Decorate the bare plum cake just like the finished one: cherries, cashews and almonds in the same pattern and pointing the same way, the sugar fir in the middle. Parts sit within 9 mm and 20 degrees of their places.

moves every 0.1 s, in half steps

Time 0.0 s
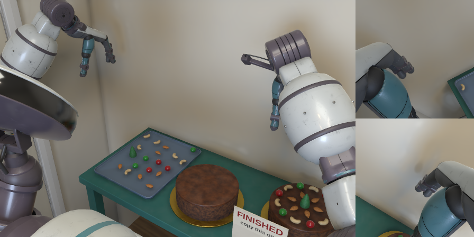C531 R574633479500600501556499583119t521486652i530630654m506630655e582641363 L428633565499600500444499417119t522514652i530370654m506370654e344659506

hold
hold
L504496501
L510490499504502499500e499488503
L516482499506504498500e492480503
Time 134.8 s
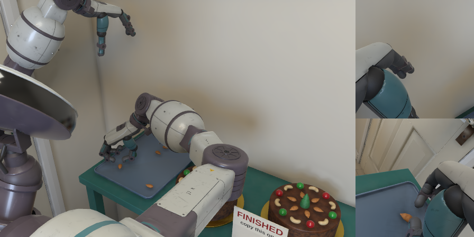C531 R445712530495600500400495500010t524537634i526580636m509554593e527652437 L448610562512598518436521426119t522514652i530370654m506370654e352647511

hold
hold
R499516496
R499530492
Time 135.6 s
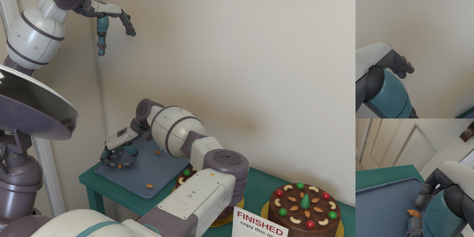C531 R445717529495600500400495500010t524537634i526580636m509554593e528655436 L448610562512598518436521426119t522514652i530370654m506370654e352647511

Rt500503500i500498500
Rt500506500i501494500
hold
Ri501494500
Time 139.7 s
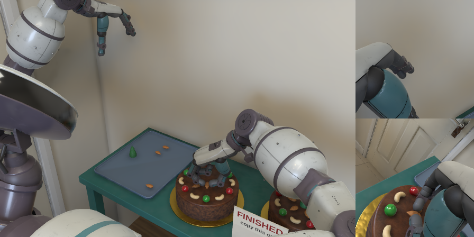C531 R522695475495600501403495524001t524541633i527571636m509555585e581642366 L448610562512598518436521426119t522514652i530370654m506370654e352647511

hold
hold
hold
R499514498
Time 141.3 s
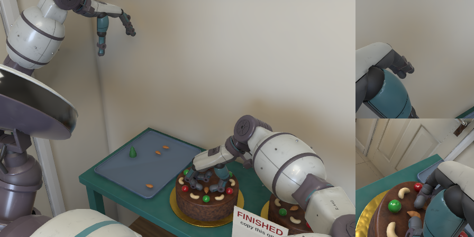C531 R521699475496600502403495523008t524538633i526578635m509554591e581644366 L448610562512598518436521426119t522514652i530370654m506370654e352647511

R500496500m500500502
R498480501500496500500e500486506
R494464502500490500500t500499500i500502500e498480518
R480458511500478500500t500498500e491484537
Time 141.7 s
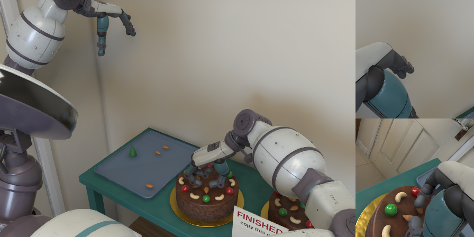C531 R520694476495600501402495517008t524538633i526579635m509554592e581642368 L448610562512598518436521426119t522514652i530370654m506370654e352647511

R462462519498468501500e483488561
R448476528498462501500e474492579
R443490530500462500500e469498582
R441500531500462500500e465502584
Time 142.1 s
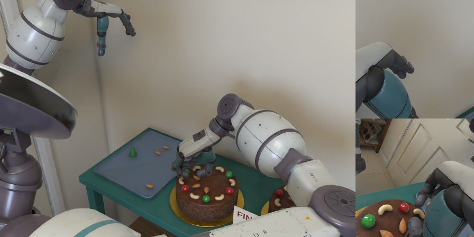C531 R509690481495600500401495490010t524537634i526580635m509554593e576641382 L448610562512598518436521426119t522514652i530370654m506370654e352647511

R443506530500462500500e461504583
R443510530499462498500
R443514530499462498500
R442520528500464500500
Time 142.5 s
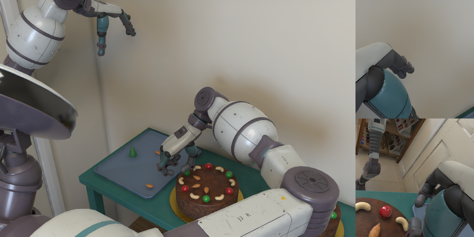C531 R497692488495600498408495462010t524537634i526580635m509554593e567642400 L448610562512598518436521426119t522514652i530370654m506370654e352647511

R444520528500464500500e451504572
R444522528499462498500
R446526527499462498500
R448530526500462500500
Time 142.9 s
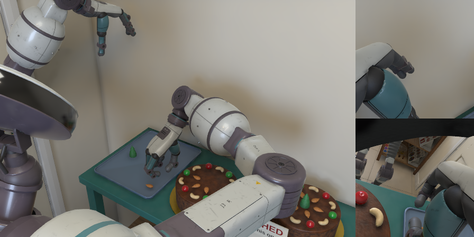C531 R485698493496600497422495438010t524536634i526580635m509554593e555644416 L448610562512598518436521426119t522514652i530370654m506370654e352647511

R450534526500462500500e439508561
R452538525502462499500
R457542523501464497500
R465548516499464498500
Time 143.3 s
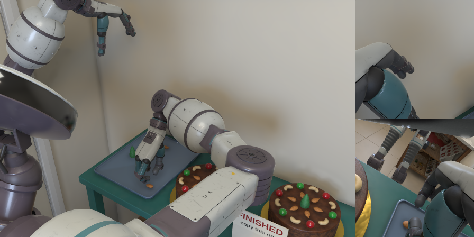C531 R475706499497600496442495418010t524536634i526580635m509554593e541647428 L448610562512598518436521426119t522514652i530370654m506370654e352647511

R477546512500468500500
R487530506502482499500
R496510501502494499500
hold
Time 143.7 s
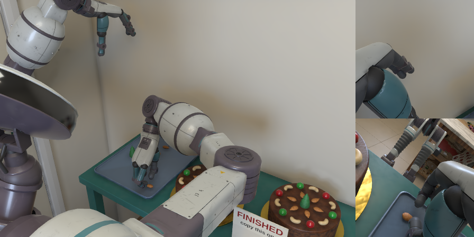C531 R473712500497600496453495412010t524536634i526580635m509554593e535650433 L448610562512598518436521426119t522514652i530370654m506370654e352647511

hold
R506516498e504498499
R509530497
R508528497
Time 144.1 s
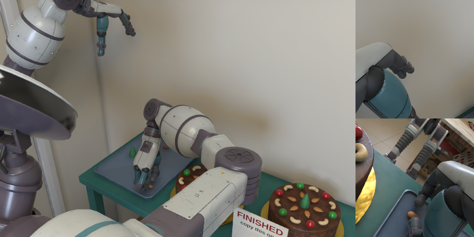C531 R474715499497600496453495412010t524536634i526580635m509554593e535651432 L448610562512598518436521426119t522514652i530370654m506370654e352647511

R502516499
hold
hold
Rt500503500i500498500
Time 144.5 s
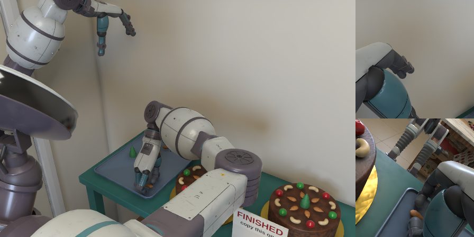C531 R474717499497600496453495412010t524537634i526580635m509554593e535652432 L448610562512598518436521426119t522514652i530370654m506370654e352647511

R500500500t500506500i500495500
hold
Ri501495500
Rt500502500i501495500
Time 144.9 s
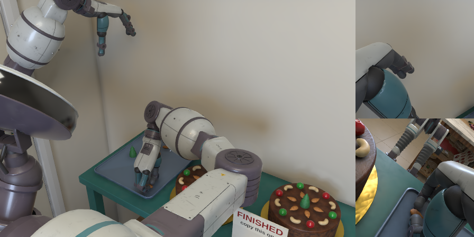C531 R474717499497600496453495412002t524542634i527575635m509554593e535652432 L448610562512598518436521426119t522514652i530370654m506370654e352647511

Rt500502500i501495500
Rt500498499i500499499
Rt500501498i500498498m500500498
Rt500502498m500499496
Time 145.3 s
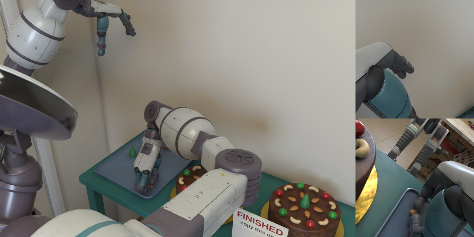C531 R474717499497600496453495412001t524542633i527572635m509554592e535652432 L448610562512598518436521426119t522514652i530370654m506370654e352647511

Rt500503499i500497499
Rm500500496
R500496500m500500496
R500490500m500500496
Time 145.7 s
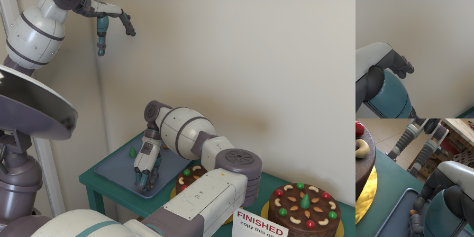C531 R474716499497600496453495412000t524542633i527572635m509554587e535652432 L448610562512598518436521426119t522514652i530370654m506370654e352647511

R500480500500504500500t501503499m500500496
R502470499500508500500m500500496
R510456499500518500500
R520444497500530500500m500501498e536474477
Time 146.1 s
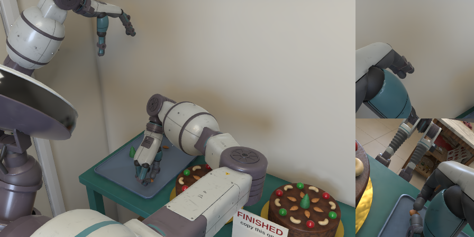C531 R475710499497600496447495416000t524542633i527572635m509554582e538650431 L448610562512598518436521426119t522514652i530370654m506370654e352647511

R534442495500536500500e548470467
R545446495500536500500e550476460
R553454495498538501500e552482455
R559460494499538503500e553486450
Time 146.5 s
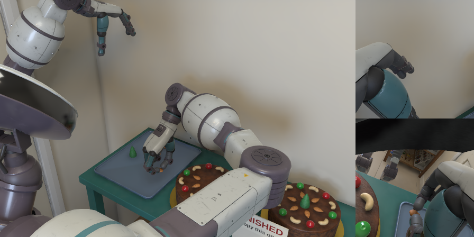C531 R485697498497600497423495436001t524542633i527572635m509555581e548644422 L448610562512598518436521426119t522514652i530370654m506370654e352647511

R563470493501536502500e553488446
R565472493500536500500
R567480492500536500500
R569484491500536500500
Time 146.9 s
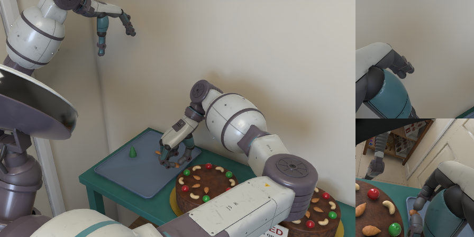C531 R499692496496600498409496459001t524542633i527572635m509555581e559642411 L448610562512598518436521426119t522514652i530370654m506370654e352647511

R570490493500536500500e543494441
R570492493501536502500e540492444
R570498493501536502500e538498438
R569506491500536500500e534504440
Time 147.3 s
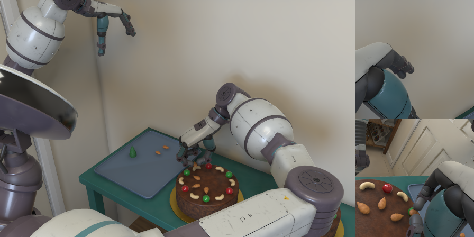C531 R515691495495600499401495485001t524542633i527572635m509555581e568641398 L448610562512598518436521426119t522514652i530370654m506370654e352647511

R559518493500534500500e529506448
R547526495500530500500
R527518497500518500500
hold
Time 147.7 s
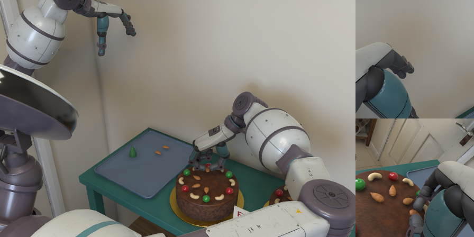C531 R523694494495600500400495503001t524542633i527572635m509555581e573642389 L448610562512598518436521426119t522514652i530370654m506370654e352647511

R498500501
hold
hold
hold
R500514500500506500500
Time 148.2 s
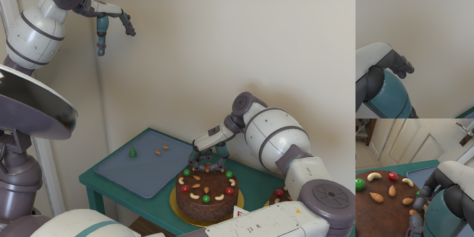C531 R523694494495600500400495503001t524542633i527572635m509555581e573642389 L448610562512598518436521426119t522514652i530370654m506370654e352647511

R502526499500512500500
R502526499
R503514501t500503499
R501506502t500501500i500499500
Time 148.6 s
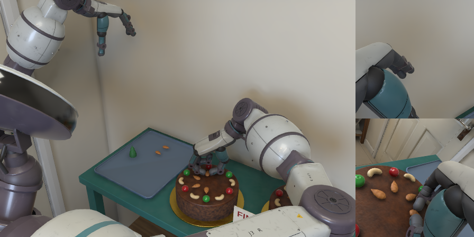C531 R523699494495600500400495508001t524542633i527572635m509555581e573645388 L448610562512598518436521426119t522514652i530370654m506370654e352647511

Rt500499500i500501500
hold
Rt500498500i500502500
Rt500496500i499505500m500500504
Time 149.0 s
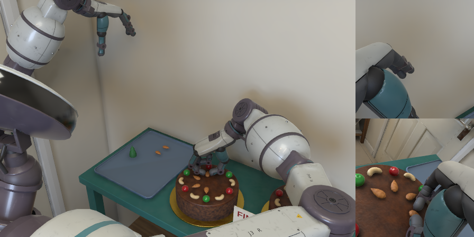C531 R523699494495600500400495508002t524541633i527573635m509555581e573645388 L448610562512598518436521426119t522514652i530370654m506370654e352647511

Rt500498500i499505500m500500507
Rm500500508
R500496500500502500500m500500507
R498484501500504500500m500500505
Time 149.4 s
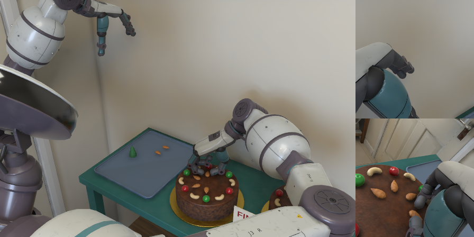C531 R523699494495600500400495508007t524539633i526577635m509554589e573645388 L448610562512598518436521426119t522514652i530370654m506370654e352647511

R496470506500508500500
R489470523500520500500e501480502
R479480539500530500500e498482507
R472492548500534500500e494488515
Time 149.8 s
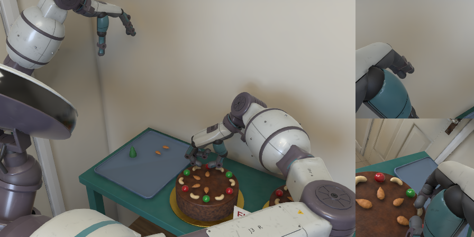C531 R521693498495600501403495522007t524539633i526578635m509554592e573641388 L448610562512598518436521426119t522514652i530370654m506370654e352647511

R471500552502536499500e494492515
R471502552502536499500
R471504550502536499500
R471506550503536501500
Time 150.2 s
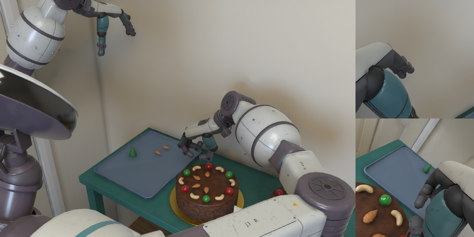C531 R515694510496600502412496547007t524539633i526578635m509554592e571640393 L448610562512598518436521426119t522514652i530370654m506370654e352647511

R471510550503536501500e490488520
R471512550502534499500
R471510552502534499500
R473512550502536499500
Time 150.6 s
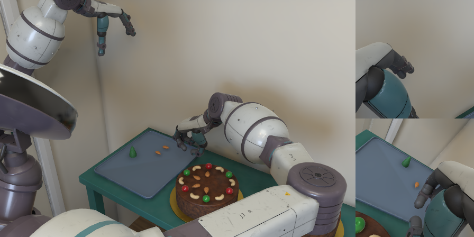C531 R510695519496600503425496566007t524539633i526578635m509554592e569637398 L448610562512598518436521426119t522514652i530370654m506370654e352647511

R473514550502536499500
R473514550502536499500e480474534
R471516550502536499500e477472538
R471514552502536499500e473474539
